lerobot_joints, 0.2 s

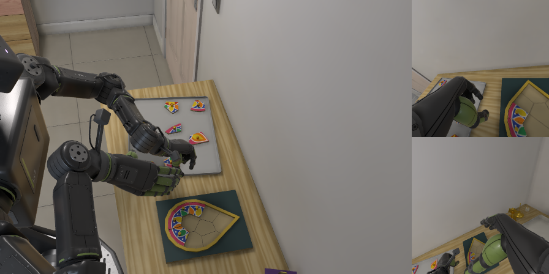R joints 105 48 -69 143 -112 91 -39, 387 -74 448, 33 66 -68, 87 -49 -6, 96, tips 15 -12 123, 21 106 124, 4 106 125, -13 107 122, -28 104 102. L joints 44 32 -62 115 13 -101 105, 487 130 133, 19 -19 -96, -76 -65 -2, 14, tips 15 -27 124, 16 -68 126, 6 -44 74, -10 -40 66, -21 -39 59. Torso joints 394. Base. Camera 390 -673 1264, 12 63 -77, 99 -9 8
{"right_j1.pos": 104.5, "right_j2.pos": 48.2, "right_j3.pos": -68.6, "right_j4.pos": 142.9, "right_j5.pos": -112.0, "right_j6.pos": 91.0, "right_j7.pos": -38.8, "right_grip.pos": 100, "right_thumb_x.pos": 14.9, "right_thumb_y.pos": -12.0, "right_thumb_z.pos": 123.1, "right_index_x.pos": 21.1, "right_index_y.pos": 105.6, "right_index_z.pos": 124.2, "right_middle_x.pos": 3.9, "right_middle_y.pos": 106.3, "right_middle_z.pos": 125.3, "right_ring_x.pos": -12.5, "right_ring_y.pos": 106.7, "right_ring_z.pos": 121.6, "right_little_x.pos": -28.2, "right_little_y.pos": 104.3, "right_little_z.pos": 102.2, "left_j1.pos": 44.1, "left_j2.pos": 32.0, "left_j3.pos": -62.4, "left_j4.pos": 114.7, "left_j5.pos": 13.3, "left_j6.pos": -100.7, "left_j7.pos": 105.5, "left_grip.pos": 15, "left_thumb_x.pos": 15.1, "left_thumb_y.pos": -26.5, "left_thumb_z.pos": 124.2, "left_index_x.pos": 15.6, "left_index_y.pos": -67.6, "left_index_z.pos": 125.6, "left_middle_x.pos": 6.2, "left_middle_y.pos": -43.7, "left_middle_z.pos": 73.9, "left_ring_x.pos": -9.9, "left_ring_y.pos": -40.4, "left_ring_z.pos": 65.8, "left_little_x.pos": -21.5, "left_little_y.pos": -39.1, "left_little_z.pos": 59.4, "t1.pos": 394.3, "forward.pos": 0.0, "left.pos": 0.0, "turn_left.pos": 0.0}

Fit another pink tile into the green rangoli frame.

{"right_j1.pos": 104.5, "right_j2.pos": 48.2, "right_j3.pos": -68.7, "right_j4.pos": 142.9, "right_j5.pos": -112.2, "right_j6.pos": 91.0, "right_j7.pos": -38.8, "right_grip.pos": 100, "right_thumb_x.pos": 14.9, "right_thumb_y.pos": -12.0, "right_thumb_z.pos": 123.1, "right_index_x.pos": 21.1, "right_index_y.pos": 105.6, "right_index_z.pos": 124.3, "right_middle_x.pos": 3.9, "right_middle_y.pos": 106.3, "right_middle_z.pos": 125.3, "right_ring_x.pos": -12.6, "right_ring_y.pos": 106.7, "right_ring_z.pos": 121.6, "right_little_x.pos": -28.2, "right_little_y.pos": 104.3, "right_little_z.pos": 102.2, "left_j1.pos": 42.4, "left_j2.pos": 41.9, "left_j3.pos": -58.1, "left_j4.pos": 116.9, "left_j5.pos": 17.8, "left_j6.pos": -92.2, "left_j7.pos": 102.1, "left_grip.pos": 15, "left_thumb_x.pos": 15.2, "left_thumb_y.pos": -26.4, "left_thumb_z.pos": 124.2, "left_index_x.pos": 15.6, "left_index_y.pos": -67.5, "left_index_z.pos": 125.5, "left_middle_x.pos": 6.2, "left_middle_y.pos": -43.7, "left_middle_z.pos": 73.9, "left_ring_x.pos": -10.0, "left_ring_y.pos": -40.8, "left_ring_z.pos": 65.6, "left_little_x.pos": -21.1, "left_little_y.pos": -39.4, "left_little_z.pos": 58.8, "t1.pos": 395.3, "forward.pos": 0.1, "left.pos": 0.0, "turn_left.pos": 0.0}
